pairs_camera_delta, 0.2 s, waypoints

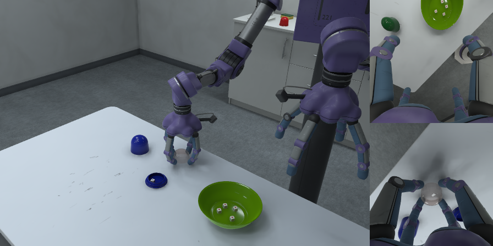R -12 116 1247, -2 87 49, -62 37 -69, 61, tips 0 -39 178, 39 -1 185, 0 41 179, -39 -1 185. L 324 69 835, -1 87 49, -66 -38 65, 195, tips 0 110 179, 110 0 179, 0 -110 179, -110 0 179. Camera 742, 1 -87 -49

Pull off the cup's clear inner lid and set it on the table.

R: position x=+1 y=+5 z=+4 rotation rx=-0.6 ry=-0.2 rz=+0.3 grip=+21 thumb thumb_x=+0 thumb_y=-11 thumb_z=+1 index index_x=+16 index_y=+1 index_z=-9 middle middle_x=+0 middle_y=+9 middle_z=+0 ring ring_x=-16 ring_y=+1 ring_z=-9 | L: position x=+0 y=+0 z=+0
